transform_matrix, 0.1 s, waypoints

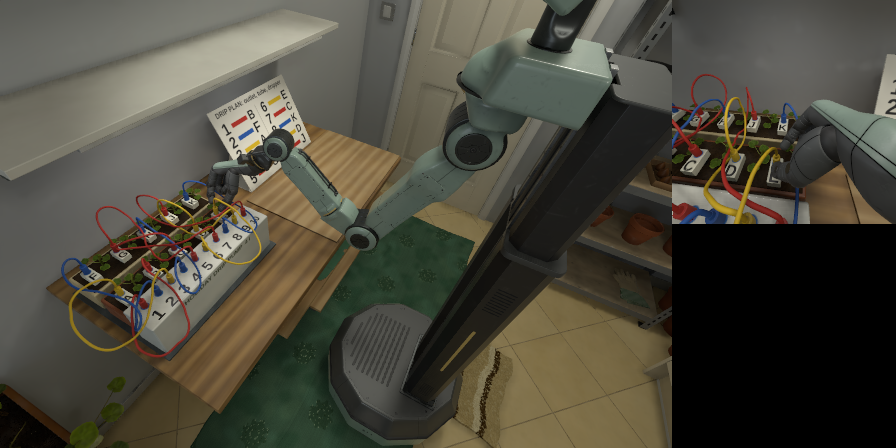R 667 181 945, 8 54 -84, 98 -18 -2, 12, tips 19 35 149, 20 79 149, 8 53 91, -13 48 79. Base. Camera 84 674 1613, 27 -64 -72, -88 -46 9
matrix: 0.163 0.983 0.078 0.667 0.821 -0.179 0.542 0.181 0.547 -0.025 -0.837 0.945; gripper: 0.012; thumb: 0.019 0.035 0.149; index: 0.020 0.079 0.149; middle: 0.008 0.053 0.091; ring: -0.013 0.048 0.079
base: 0.000 0.000 0.000

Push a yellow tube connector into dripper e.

matrix: 0.169 0.983 0.069 0.654 0.823 -0.179 0.539 0.159 0.543 -0.034 -0.839 0.997; gripper: 0.011; thumb: 0.020 0.035 0.149; index: 0.020 0.079 0.151; middle: 0.007 0.052 0.090; ring: -0.013 0.048 0.080
